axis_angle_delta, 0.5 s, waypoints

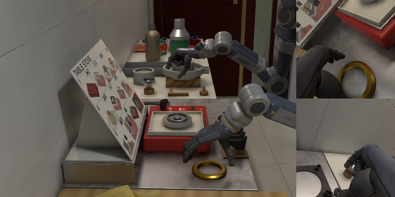R 524 -284 162, 48 -8 -87, 70 -57 44, 31, tips 15 15 124, 15 79 126, 6 44 74, -10 40 66, -21 39 60. L 414 245 38, 2 0 -100, -96 27 -2, 96, tips 15 18 120, 21 -107 124, 4 -112 122, -13 -112 118, -28 -109 98. Base. Camera 492 1286 605, 9 -94 -34, -100 -8 -3

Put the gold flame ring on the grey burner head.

right position: 0.0 0.0 0.0; gripper: 3.1; thumb: 0.0 0.0 0.0; index: 0.0 0.0 0.0; middle: 0.0 0.0 0.0; ring: 0.0 0.0 0.0; little: 0.0 0.0 0.0
left position: -0.1 0.1 -2.7; rotation: 0.01 0.24 0.97 0.5; gripper: 9.6; thumb: 0.0 0.0 0.0; index: 0.0 -0.4 -0.2; middle: 0.0 0.0 0.0; ring: 0.0 0.0 0.0
base: 0.0 0.0 0.0
